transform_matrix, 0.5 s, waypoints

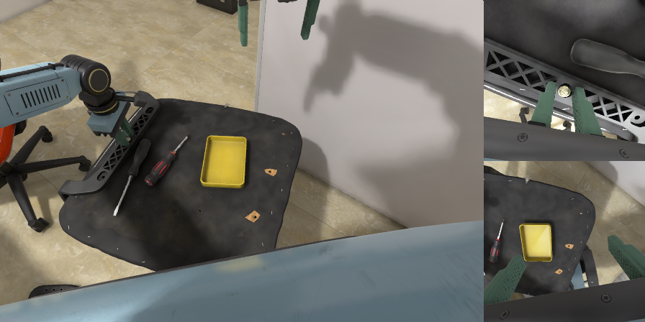R 521 -156 843, 0 0 -100, 0 -100 0, 110. L 552 228 573, 1 1 -100, -95 30 -1, 23. Camera 89 -12 1110, 52 -9 -85, -18 -98 0
right matrix: 1.000 0.000 0.000 0.521 0.000 -1.000 0.000 -0.156 0.000 0.000 -1.000 0.843; gripper: 0.110
left matrix: -0.300 -0.954 0.012 0.552 -0.954 0.300 0.006 0.228 -0.010 -0.010 -1.000 0.573; gripper: 0.023

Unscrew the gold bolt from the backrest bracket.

left matrix: -0.986 -0.165 0.008 0.551 -0.165 0.986 0.003 0.229 -0.009 0.002 -1.000 0.573
